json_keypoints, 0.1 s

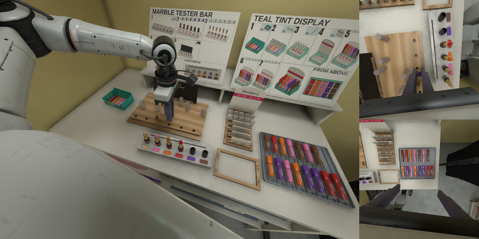R 420 -310 1132, 0 0 -100, 0 -100 0, 128. L 431 238 945, 0 0 -100, -97 -23 0, 14. Base. Head 28 49. Camera 138 37 1335, 57 31 -76, 47 -88 0
{"right": {"points": [419.8, -309.8, 1251.6, 419.9, -235.8, 1131.6, 419.7, -383.8, 1131.6]}, "left": {"points": [430.3, 238.1, 1065.0, 414.1, 234.1, 944.9, 447.5, 242.1, 945.0]}, "base": [0.0, 0.0, 0.000], "head": [0.489, 0.862]}

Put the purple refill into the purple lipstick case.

{"right": {"points": [420.2, -309.9, 1251.3, 420.2, -235.8, 1131.4, 420.1, -383.8, 1131.3]}, "left": {"points": [411.4, 202.1, 1081.3, 397.9, 199.2, 961.3, 424.5, 205.5, 961.3]}, "base": [-0.1, 0.0, 0.000]}
